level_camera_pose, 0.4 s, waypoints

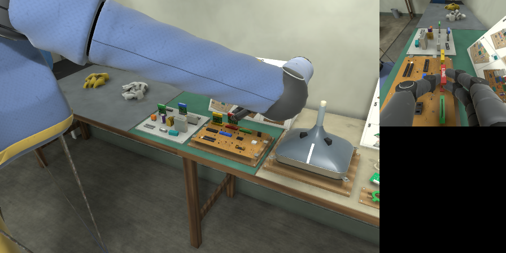R 162 658 1120, -62 65 44, 58 1 81, 3, tips 0 -13 176, 15 14 178, -15 11 177. Base. Camera 1520, -3 53 85, 100 6 0
R540665530438565544558501581003t500500500i500500500m500500500 B500500500

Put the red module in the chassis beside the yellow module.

R538665531443572541559501581000t500526486i500476489m500484493
